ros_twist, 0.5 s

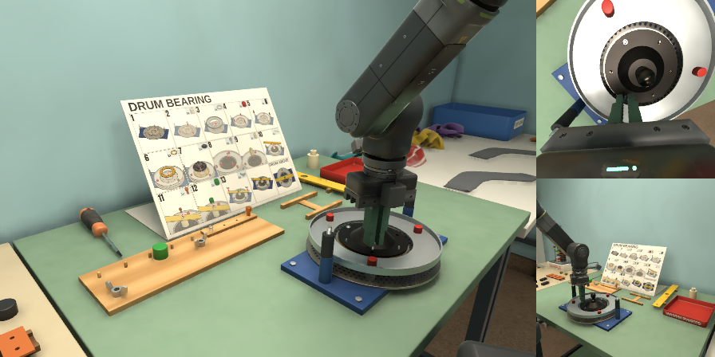R 292 -272 917, 0 0 -100, -82 -58 0, 8. Base. Camera 320 348 1239, 24 -91 -34, -96 -27 2

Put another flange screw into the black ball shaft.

twist: {linear: {x: 0.000, y: 0.000, z: -0.011}, angular: {x: 0.00, y: 0.00, z: 0.00}}
gripper: {position: 0.000}
cmd_vel: {linear: {x: 0.000, y: 0.000}, angular: {z: 0.000}}
